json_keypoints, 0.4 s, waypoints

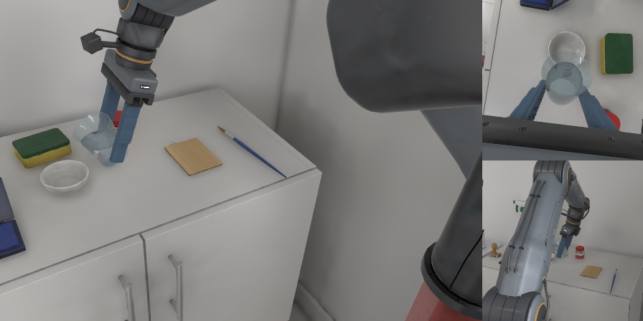R 423 649 866, -22 24 -95, 71 71 1, 66. Camera -231 296 1367, 80 12 -59, 20 -98 7
{"arm": {"points": [449.4, 620.4, 979.1, 392.5, 618.7, 865.1, 453.1, 679.2, 866.1]}}

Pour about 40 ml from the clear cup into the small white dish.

{"arm": {"points": [435.5, 634.4, 978.3, 391.7, 621.3, 859.9, 450.1, 679.9, 860.7]}}
